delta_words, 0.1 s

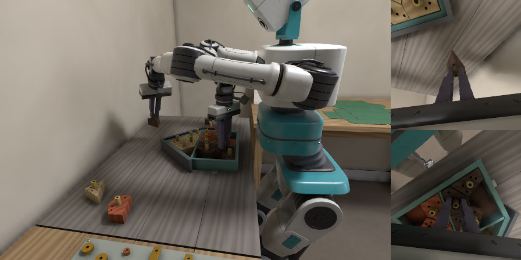R 98 389 781, 0 100 0, -78 0 -62, 23. L -204 315 968, -21 90 39, -89 -1 -46, 13. Base. Camera 452, -2 38 92, 100 4 0

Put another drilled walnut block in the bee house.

R up 16 tipaway 0 L right 28 up 3 near 30 cw 9 close 13 B500500500
